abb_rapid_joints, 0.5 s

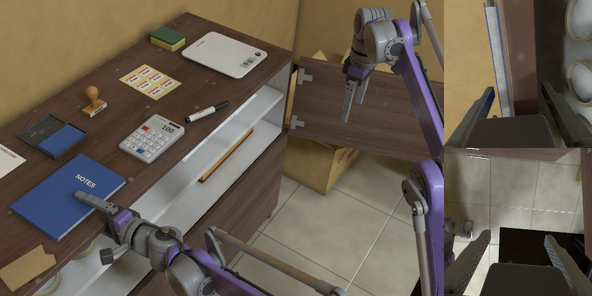R joints 49 20 59 11 81 -50, 370 -549 877, 0 0 -100, 0 -100 0, 80. L joints -16 22 105 -104 16 14, 732 29 786, 98 0 -18, -18 0 -98, 70. Torso joints 10. Camera 74 485 1681, 40 -61 -68, -82 -57 3
T_ROB_R: MoveAbsJ [49.5,20.2,59.0,10.8,80.9,-50.3], vmax, fine, tool0;
T_ROB_R: g_MoveTo 80.0;
T_ROB_L: MoveAbsJ [-15.9,21.7,104.9,-104.1,16.2,13.7], vmax, fine, tool0;
T_ROB_L: g_MoveTo 70.0;
Set_torso [10.3];

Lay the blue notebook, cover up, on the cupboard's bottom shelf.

T_ROB_R: MoveAbsJ [49.4,20.3,59.0,10.7,80.9,-50.2], vmax, fine, tool0;
T_ROB_L: MoveAbsJ [-17.1,16.9,110.4,-103.1,17.4,12.6], vmax, fine, tool0;
